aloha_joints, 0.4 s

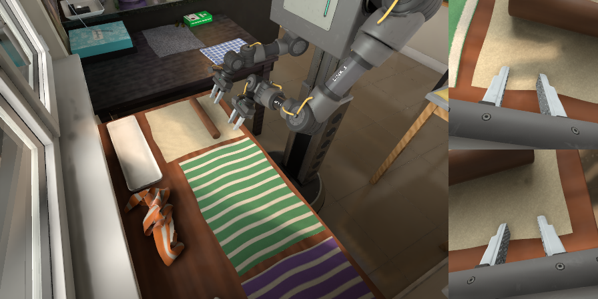R joints -28 -7 16 117 -16 -58 2, 317 -306 817, 50 -4 -87, -7 -100 0, 42. L joints 30 -2 -100 86 1 -86 96, 333 -98 817, 50 -4 -86, -7 -100 0, 40. Torso joints 901. Camera 783 602 1606, -32 -57 -76, -86 51 -1
[0.524, -0.041, -1.743, 1.502, 0.011, -1.508, 1.672, 0.37, -0.497, -0.119, 0.287, 2.044, -0.273, -1.006, 0.044, 0.38, 0.901]

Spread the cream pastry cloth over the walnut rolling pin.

[0.522, -0.043, -1.738, 1.486, 0.009, -1.494, 1.668, 0.37, -0.489, -0.118, 0.285, 2.027, -0.265, -0.999, 0.037, 0.36, 0.901]
